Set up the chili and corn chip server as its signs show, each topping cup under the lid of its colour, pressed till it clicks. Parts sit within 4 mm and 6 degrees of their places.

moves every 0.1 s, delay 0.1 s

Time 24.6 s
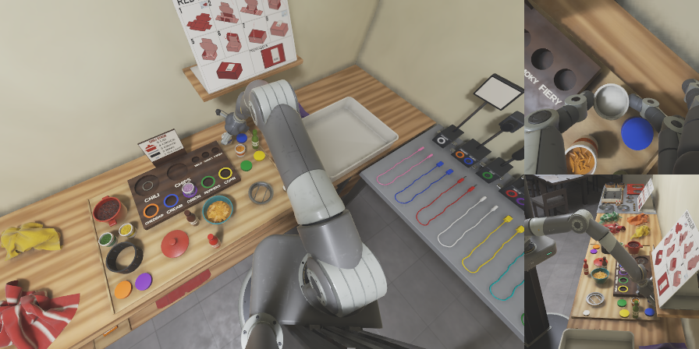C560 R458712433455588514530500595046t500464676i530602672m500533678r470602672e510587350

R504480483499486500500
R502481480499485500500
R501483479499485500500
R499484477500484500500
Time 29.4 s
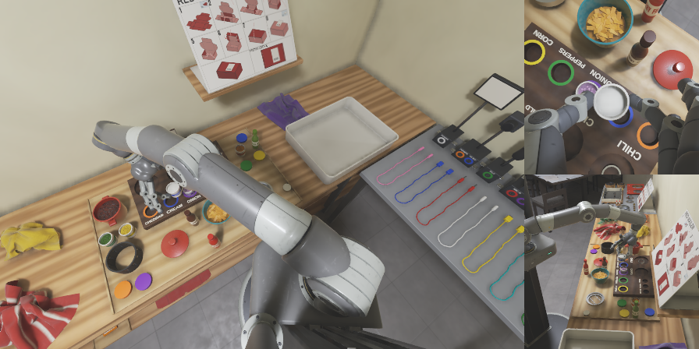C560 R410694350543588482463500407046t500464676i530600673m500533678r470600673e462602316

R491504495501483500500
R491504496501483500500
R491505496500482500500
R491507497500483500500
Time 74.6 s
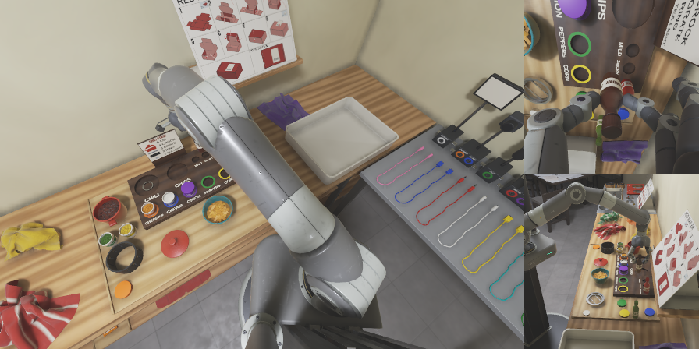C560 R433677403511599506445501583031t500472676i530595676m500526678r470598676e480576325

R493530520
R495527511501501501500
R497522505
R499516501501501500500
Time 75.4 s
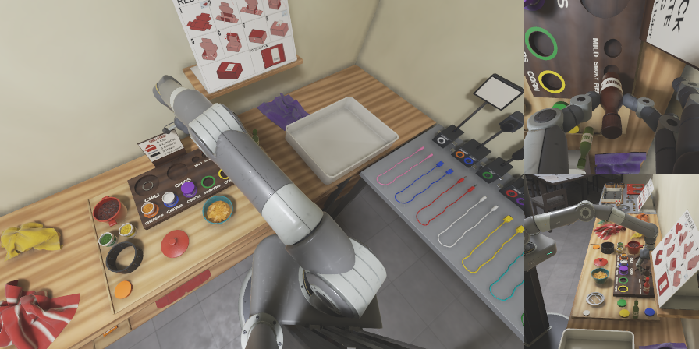C560 R430693411511599506448500585031t500472676i530595676m500526678r470598676e478591331

R499500499
R499504500
R500509500
R501514500
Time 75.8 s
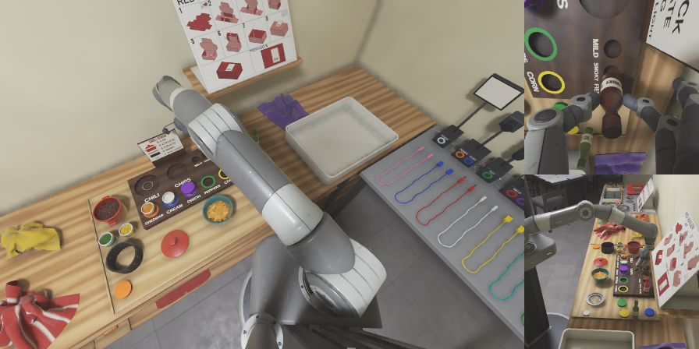C560 R430694411511599506448500585031t500472676i530595676m500526678r470598676e477593332

R500516500
R500515500
R500513500
R500511500
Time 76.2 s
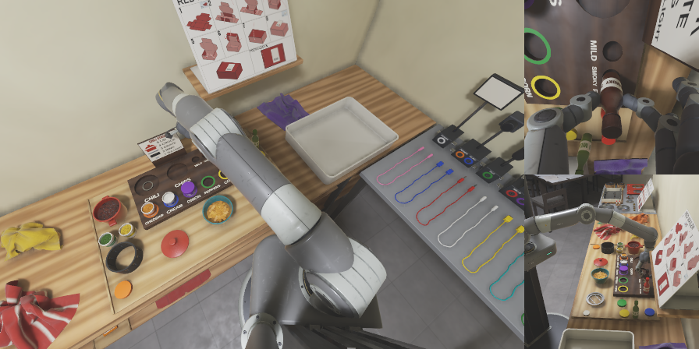C560 R430701411511599506448500585031t500472676i530595676m500526678r470598676e477597332

R500509500
R500508499
R500506499
R500502500
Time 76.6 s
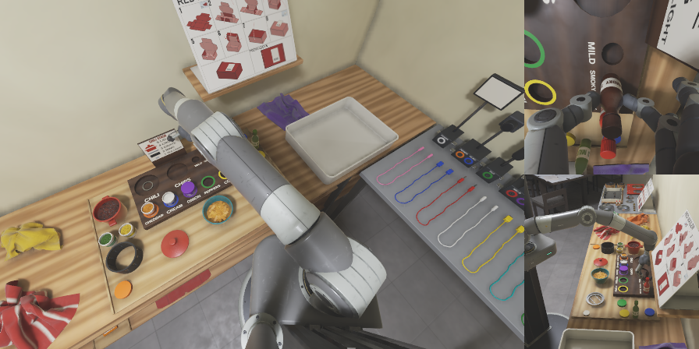C560 R430706411511599506448500585031t500472676i530595676m500526678r470598676e476599333

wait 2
Rt500504499m500494498
R500499500t500500501m500499500
Rt500498500m500502500
Rt500497500m500503500
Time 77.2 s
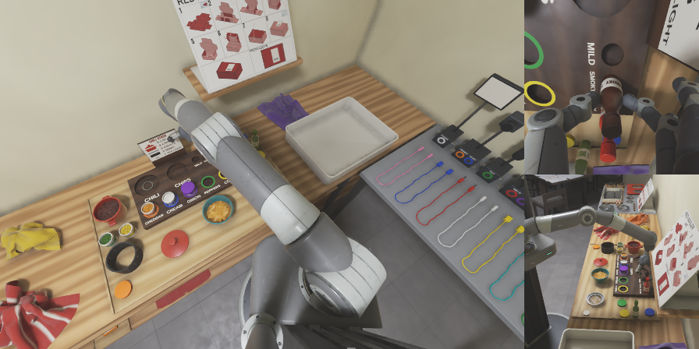C560 R430706411511599506448500585033t500470676i530595676m500527678r470598676e476600333

Rt500496500m500504500
Rt500494500i500509496m500506500r500508496
Ri500517491r500516491
Ri500523486r500516490
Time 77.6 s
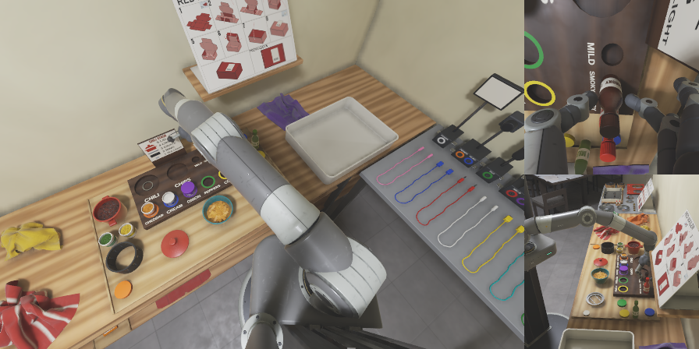C560 R430706411511599506448500585044t500465676i530602673m500532678r470605672e476600333

R500499500i500519487r500512492
R500493499i500512491m500501500r500506495
R499485499t500505500i500508493m500495500r500512490
R496476498499501501500t500503499m500496499
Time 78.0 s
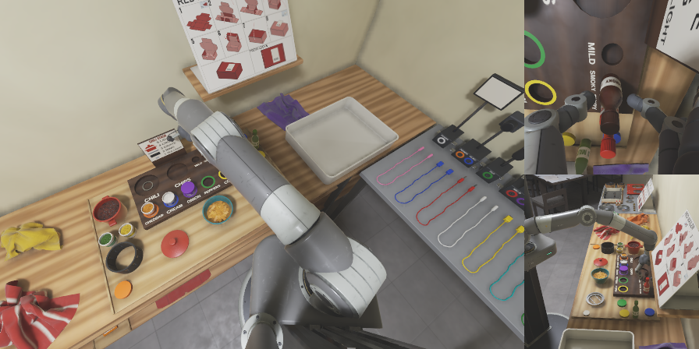C560 R429702411511599506448500585045t500464676i530622660m500533678r470615665e477597332

R491470496498502501500t500506499i500500499m500491498r500506495
R486463494498503501500t500501500i500503497m500499500r500506495
R483459490497504502500t500503499i500503498m500496499r500503497
R487459488496504502500t500501500i500506495m500501501r500505496
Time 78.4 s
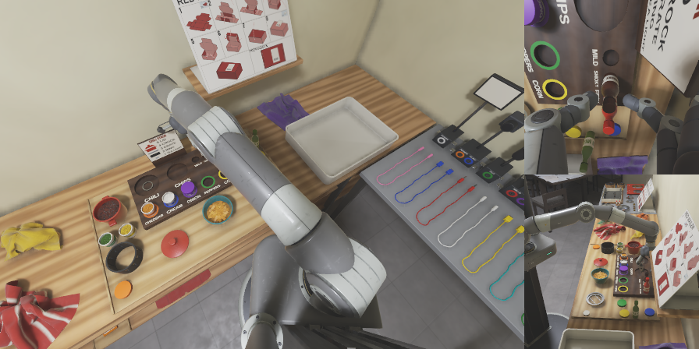C560 R423687408508600503451501587036t500468676i530620661m500528677r470621660e477592331

R495465487496503502500t500502500i500504496m500497500r500503497
R504473487497501503500t500505499i500499501m500493498r500499500
R513481486497500503500t500501500i500501499m500499500r500501499
R526489485498499502500m500503501r500502498
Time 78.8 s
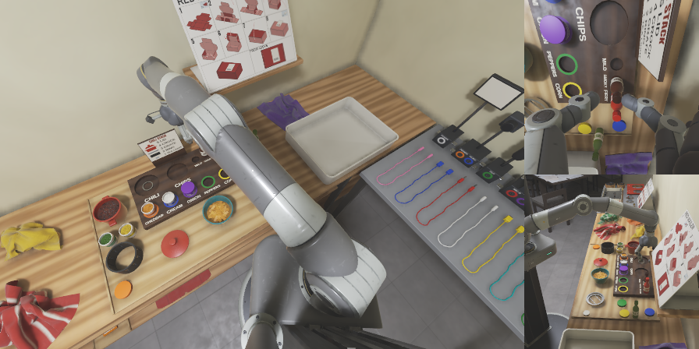C560 R424674402504600498453504588028t500471675i530623658m500523676r470622659e480579328

R536496484499498502500t500498501e518456486
R544501484500498503500i500502498e522457486
R548504485500497503500
R550507490501496502500
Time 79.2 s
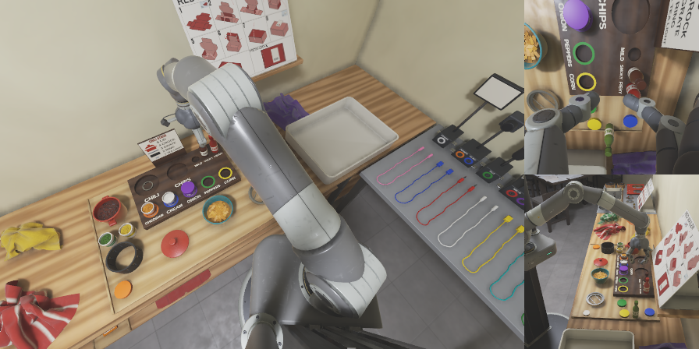C560 R443674395500600498450501587035t500470676i530623659m500528678r470625657e490560322

R550509495502496501500i500503497
R547508502503497501500
R543507511504497500500
R537507521505497499500
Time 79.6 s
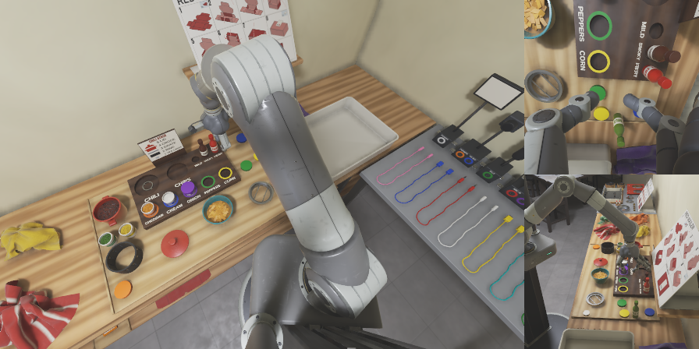C560 R463677396498600504445496583035t500470676i530622659m500528678r470625657e500551321

R531508528505498499500
R528512528502498499500
R527516525500497499500
R529518523497498498500
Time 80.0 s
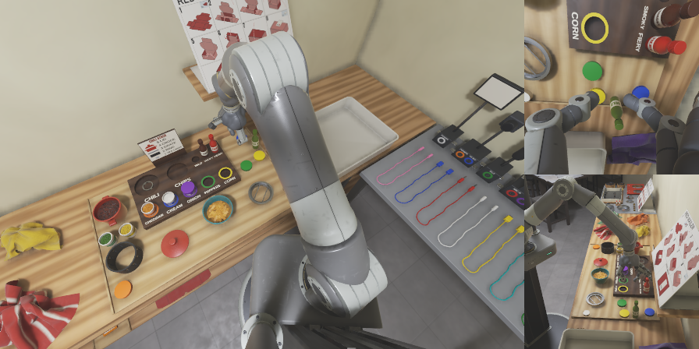C560 R477683408499600507442494581035t500470676i530622659m500528678r470625657e505555328

R529516524496500498500
R526510528496502499500
R522504530497504500500
R517500528499504500500
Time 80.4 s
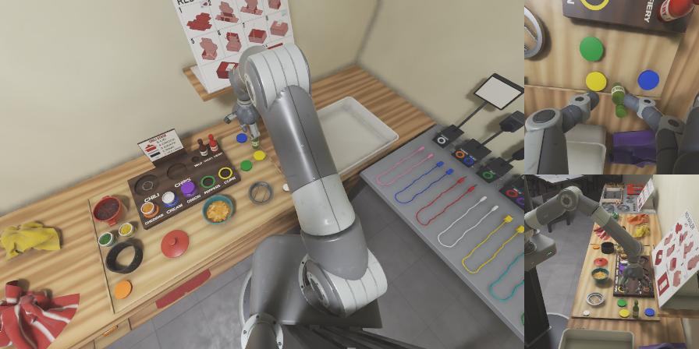C560 R489688420500600501444500583035t500470676i530622659m500528678r470625657e509565339

R513499524500504500500
R509502517500503501500
R505505510500502501500
R502503504
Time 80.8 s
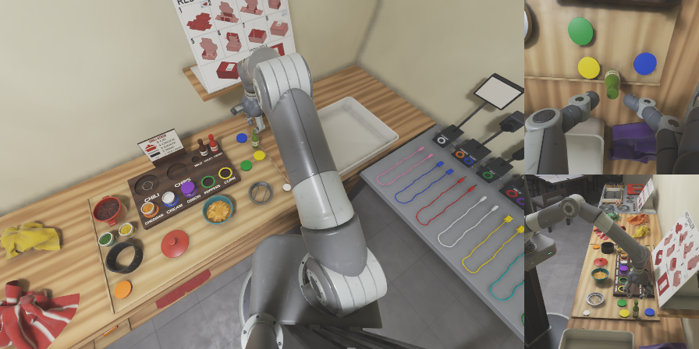C560 R493689428500600500448500585035t500470676i530622659m500528678r470625657e512572343

R500500502
hold
hold
R500504500
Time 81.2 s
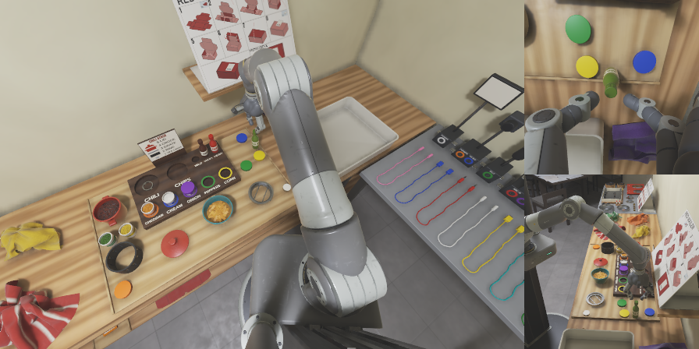C560 R493689428500600500448500585035t500470676i530622659m500528678r470625657e512572344

R500507500
R500511500
R500513500
R500512500
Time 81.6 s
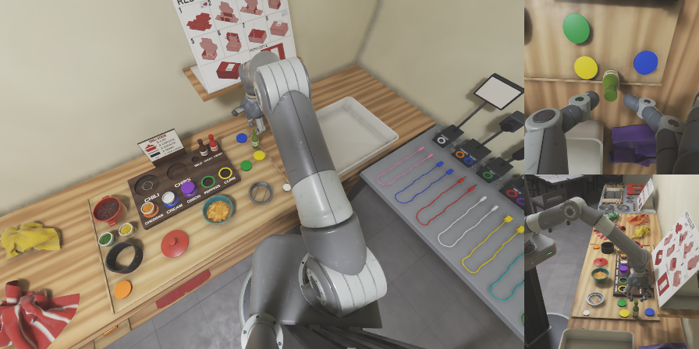C560 R493693428500600500448500585035t500470676i530622659m500528678r470625657e512574345

R500510500t500504500i500502498m500496500
R500508499t500505500m500495500
R500505499t500505500m500495500
R500502500t500505500i500503497m500495500
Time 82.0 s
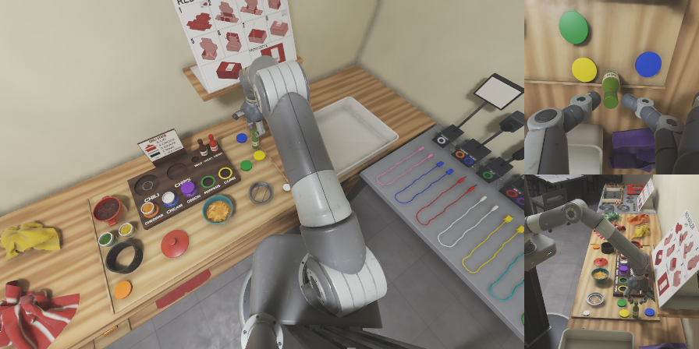C560 R493697428500600500448500585027t500473676i530621660m500524678r470625657e511576346

Rt500505500m500495500
Rt500505500m500495500
Rt500505500m500495500
Rt500501500m500498500
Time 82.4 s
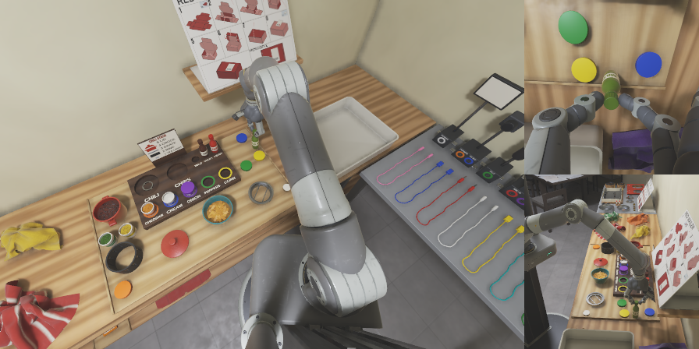C560 R493697428500600500448500585018t500478676i530621661m500520679r470625657e511576346

Rt500503499i500503498m500494498r500498502
Rt500506497i500499501m500490495r500494505
Rt500507497i500494505m500488495r500493506
Rt500507497i500492506r500492506
Rt500508497i500491507m500488496r500492506
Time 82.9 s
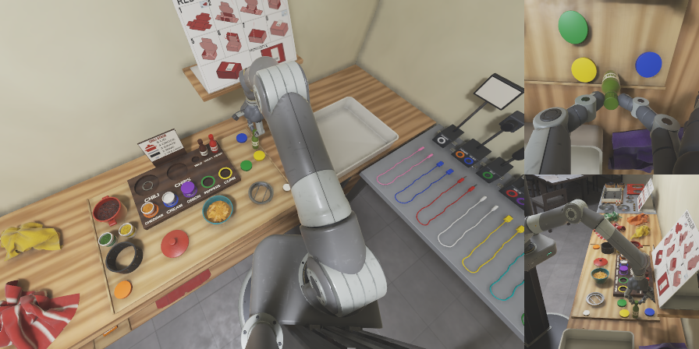C560 R493697428500600500448500585017t500478676i530619662m500518678r470619661e511576346

Ri500493505r500492506
R498496498i500492505r500492505
R494492496500501500500r500492505
R488490491500502500500i500494504r500492505
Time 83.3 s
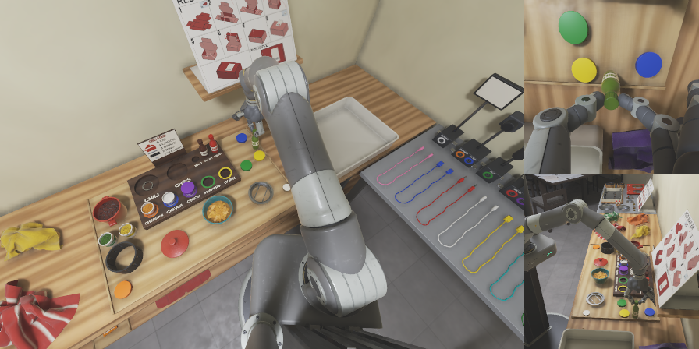C560 R492696428500600500448500585016t500479675i530608670m500518678r470609668e511575345

R482490486500503500500i500494504r500492505
R474489481500505500500i500494503r500492505
R468489477500506499500i500498501r500492504
R466490474500506499500e477487481
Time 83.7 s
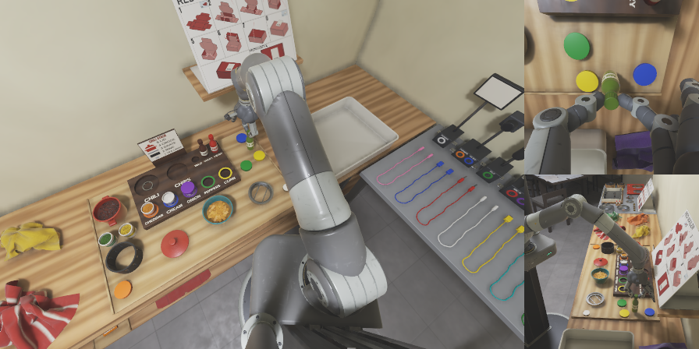C560 R483692421500600500453500589016t500479675i530601674m500518678r470600674e505569339

R465490473499506500500i500498501e479488480
R465489472499506500500i500498501r500497501
R467490472500506500500
R469491475500507500500i500498501
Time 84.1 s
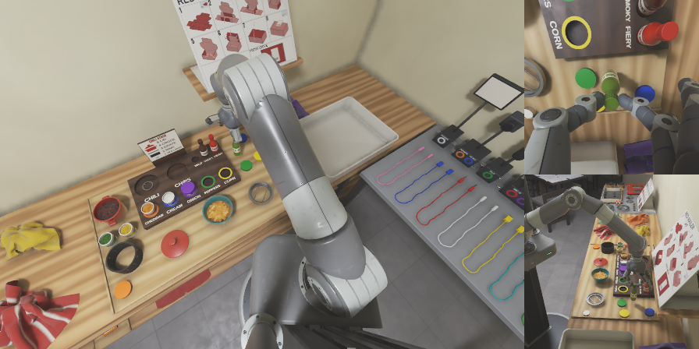C560 R467687409500600500462500593016t500479675i530600674m500518678r470595676e496564330

R471492479499508500500
R475494486499508500500
R478496492500508500500
R477498493500507500500
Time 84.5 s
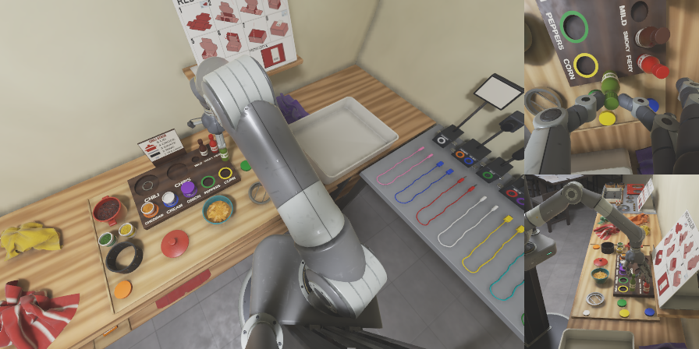C560 R456685401500600500472500596016t500479675i530599675m500518678r470594676e491563326

R473498493500504500500
R466498492500502500500
R461499492500502501500
R460500496500503501500
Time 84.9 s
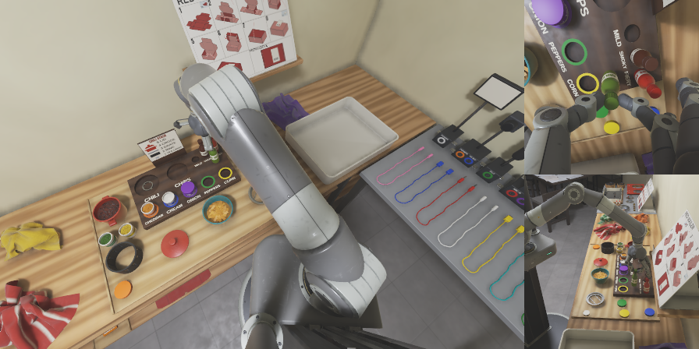C560 R441684397500600500480500598016t500479675i530599675m500518678r470594676e483567323

R463501503500504500500
R468502509500506500500
R473503513500508500500
R479505513501508501500
